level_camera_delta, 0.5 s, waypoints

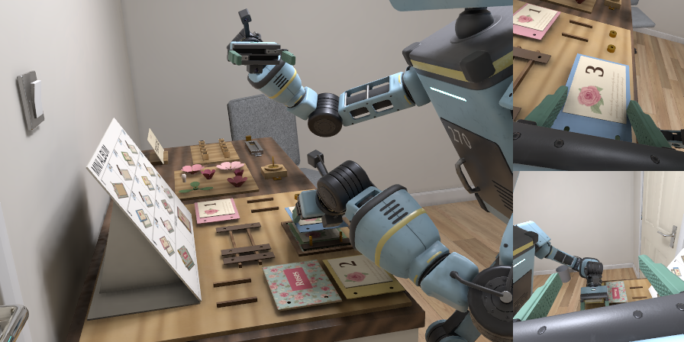R 13 99 1152, 23 9 -97, -97 -9 -24, 110. L 101 416 1019, -14 57 81, 99 1 17, 85. Base. Camera 482, -2 29 96, 100 7 0

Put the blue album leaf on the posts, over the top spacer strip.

R500500500 L505510493499500501492 B500500500
